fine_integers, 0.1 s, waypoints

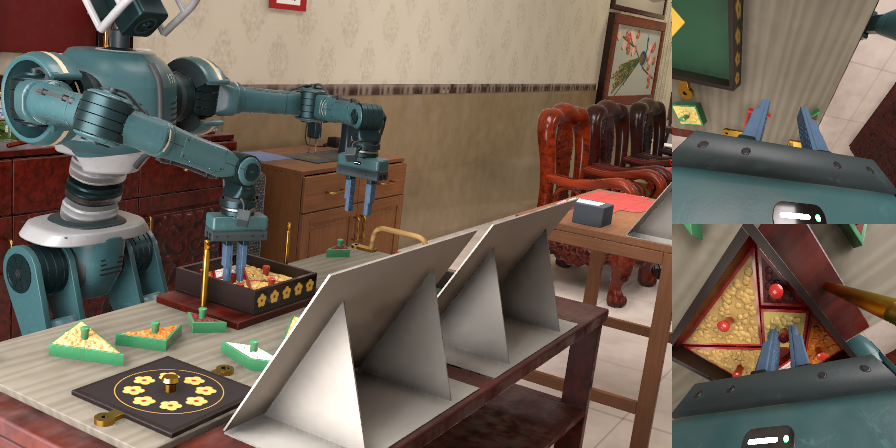R 419 -49 914, 0 0 -100, -50 -86 0, 14. L 435 364 1001, 0 0 -100, -100 1 0, 40. Base. Camera 1483 -1350 1406, -53 82 -22, 83 56 9
41947,-4896,91448,30312,-8183,7,1413,43482,36366,100113,22053,-22319,-18,3977,0,0,0

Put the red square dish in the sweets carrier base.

41961,-4894,91125,30313,-8180,26,0,43497,36303,100136,22162,-22197,0,3977,11,-9,-2
